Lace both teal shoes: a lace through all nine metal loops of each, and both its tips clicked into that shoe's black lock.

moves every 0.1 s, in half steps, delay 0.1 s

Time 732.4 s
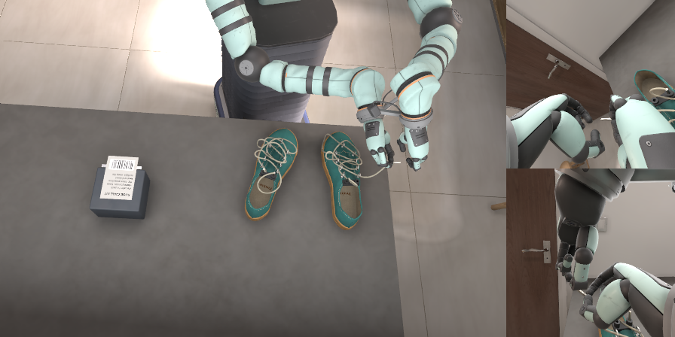C567 R596712344557562446453471417000t514532591i516543592m506538553e514709413 L602705347518597517460491591007t515474591i515447591m505464562e622679421

L496494501501498494500
hold
L499496504
hold
L506496503
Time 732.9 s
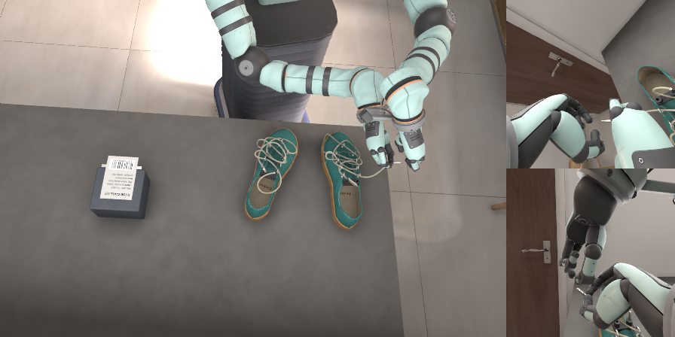C567 R596712344557562446453471417000t514532591i516543592m506538553e514709413 L601704346522596519458491590007t515474591i515447591m505464562e621678420

R498496500500498502500 L516496503
R494496497498496514500e494486485 L526494502
R491496492494494525500 L532494503500502502500
R490496490493492531500 L530498501495506505500
R491494490492490533500 L521500497493510507500
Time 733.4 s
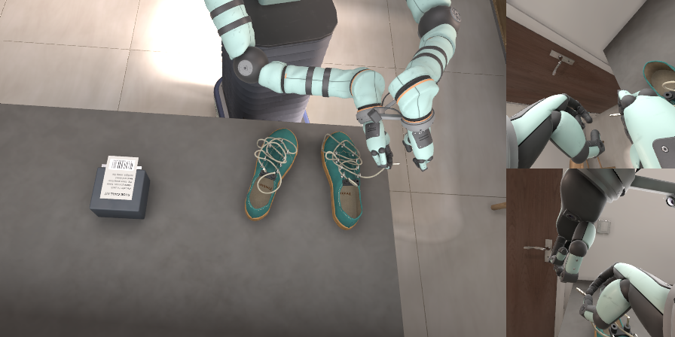C567 R595712342551567446461462416000t514532591i516543592m506538553e512706410 L608704346521596519459491591007t515474591i515447591m505464562e626679422

R490494490492490533500 L511502496490512510500
R490494490492492533500 L503506494488512512500
R489496492492492533500 L499506494488512512500
R489496492492490533500 L497508493490514512500
R491496492492490533500e495474483 L495508495490514512500
